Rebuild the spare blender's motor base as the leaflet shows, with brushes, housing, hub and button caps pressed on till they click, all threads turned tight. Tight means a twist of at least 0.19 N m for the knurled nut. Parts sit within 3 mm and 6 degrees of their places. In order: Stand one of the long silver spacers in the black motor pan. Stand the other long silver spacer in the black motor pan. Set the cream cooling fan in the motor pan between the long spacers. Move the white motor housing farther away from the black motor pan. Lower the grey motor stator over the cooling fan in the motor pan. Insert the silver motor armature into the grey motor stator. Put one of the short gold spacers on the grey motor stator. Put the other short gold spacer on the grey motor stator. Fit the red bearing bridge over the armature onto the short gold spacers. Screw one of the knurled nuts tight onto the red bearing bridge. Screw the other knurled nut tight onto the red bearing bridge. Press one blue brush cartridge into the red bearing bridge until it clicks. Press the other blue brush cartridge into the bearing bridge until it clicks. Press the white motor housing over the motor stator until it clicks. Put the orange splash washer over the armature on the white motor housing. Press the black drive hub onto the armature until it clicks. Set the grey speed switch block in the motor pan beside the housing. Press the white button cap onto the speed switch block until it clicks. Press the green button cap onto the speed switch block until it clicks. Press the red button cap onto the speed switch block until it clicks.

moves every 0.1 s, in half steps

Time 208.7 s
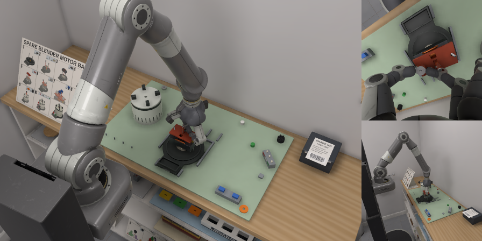C547 R505769483500600500453500588021t500474658i530625657m500519660r470624657e466616448

Rt500513494i500493506m500483490r500493506
R500500500500504500500t500514493i500493506m500481489r500491508
R500498500500528500500t500514494i500492506m500480489r500492506
R500500500500556500500i500492506r500492506e478502516
R500500500500568500500i500492506r500494504
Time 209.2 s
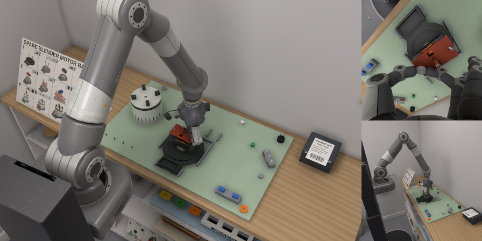C547 R506768483500600500479500598018t500477657i530613666m500518659r470609669e464616450

R498500501500568500500t500514493i500492505m500479489r500498501
R500502500500568500500i500492505
R501502502500568500500i500492505r500502498
R503502501500570500500i500492504
R503504501500570500500
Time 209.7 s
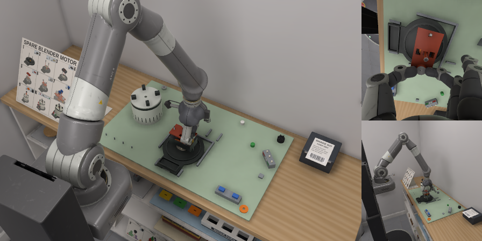C547 R506768483500600500543500590016t500478657i530601674m500517659r470602674e458617454

R503504501500568500500e475510524
R502504499500568500500i500495502m500480488
R502504499499570498500
R502504499499570498500
R502504499500570500500
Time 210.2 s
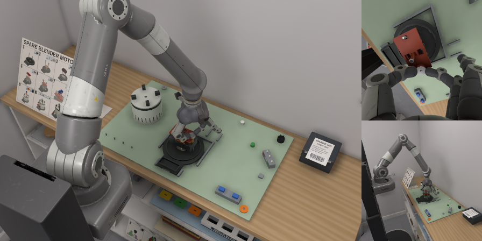C547 R506768483500600500589500546016t500478657i530595676m500518659r470602674e451620460

R500504500500570500500
R500504500500570500500
R500504500500566500500
R500504500500542500500
hold
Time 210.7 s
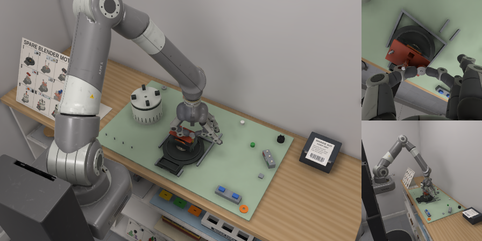C547 R506768483500600501600500498018t500478657i530595676m500519660r470602674e446622464

R501506497498504501500t500512494m500478486
hold
R500506496499502498500
hold
hold
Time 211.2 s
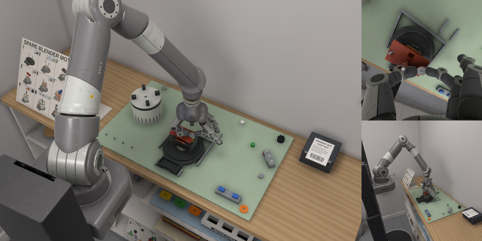C547 R506768483500600500600500497018t500478657i530595676m500519660r470602674e445622464

hold
hold
R500500500500500500500
hold
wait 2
R501504497500496500500t500507497m500486492r500504498
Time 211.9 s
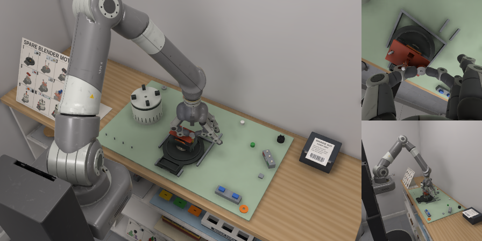C547 R506768483500600500600500498017t500478657i530595676m500519660r470602674e446622464

R500506496500484500500t500501500m500497499r500501500
R500506496500454500500t500499500m500501500
R500506496500422500500t500497500m500503500
R501506497500406500500t500496500m500504500
R502502499500402500500t500494501i500505497m500506500r500505497
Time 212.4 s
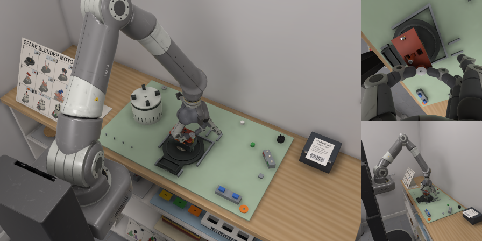C547 R506769483500600500583500556024t500475657i530595676m500522660r470601675e452620460

R501500502500404500500i500516491r500509495
R499498503500412500500t500497501i500517491m500503500r500513491
R500498500500446500500t500500501i500521487r500516488
R500500500500482500500i500515489r500512491
R500500500i500510492
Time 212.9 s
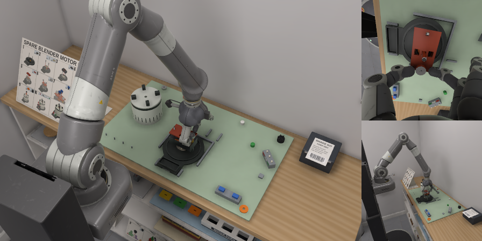C547 R506769483500600500543500590030t500472658i530619662m500526660r470614666e458617455

Ri500505495
Rt500505500i500503497m500496500r500509492
Rm500495500
Rm500495500
Rt500498500m500495500
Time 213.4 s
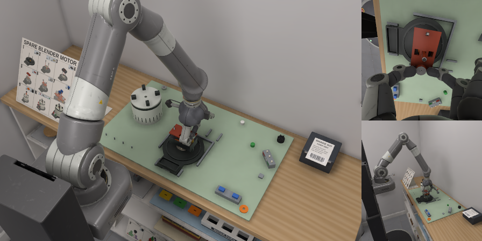C547 R506768483500600500544500590022t500476658i530624657m500521660r470621660e458617455

Rm500495500
Rm500495500
Rt500503499m500496498r500503497
Rt500509496i500496503m500489493r500500499
Rt500514493i500494505m500482488r500497503
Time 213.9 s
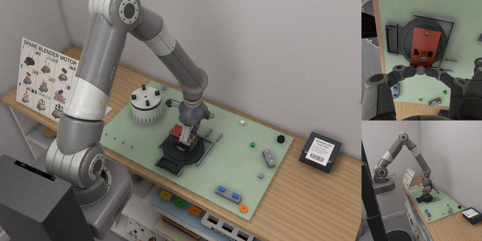C547 R506769483500600500544500590018t500476657i530622658m500517659r470619662e458617455

Rt500514493i500492506m500480487r500494505
R499500498500504500500t500514494i500492506m500479488r500494505
R500500500500522500500i500492506r500493505
R500500500500540500500i500492505m500478488r500494504e482506515
R500500500500550500500i500492505r500496503
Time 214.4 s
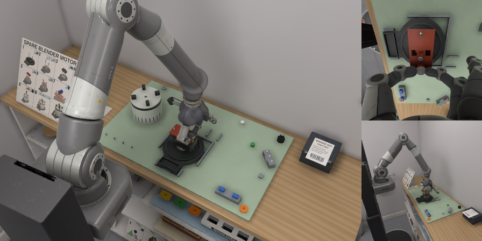C547 R506768483500600500561500579017t500477658i530610667m500517660r470610669e457618456

R500500500500552500500t500513493i500492505r500495503
R502502499499552498500
R504504499499552498500i500494504m500476485r500498501
R503504497500552500500i500493504r500497501
R502504495502552499500i500493504r500496502
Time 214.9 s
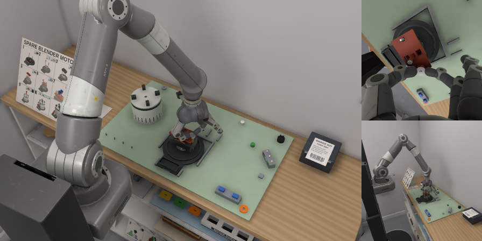C547 R506768483500600500589500546017t500477657i530601673m500517660r470605672e451620460

R500504496502552499500i500493503m500478487r500496502
R499504498500550500500r500495503
R500504496498552501500
R500506496500550500500
R502508493500532500500
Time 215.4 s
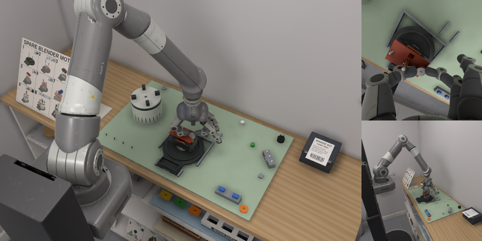C547 R506768484500600501600500499017t500477657i530594676m500518661r470598675e447622463

hold
hold
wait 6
R499506492t500506497m500487493
R499504492t500499500m500499500e494504507
R499502492t500498500m500501500e493504505
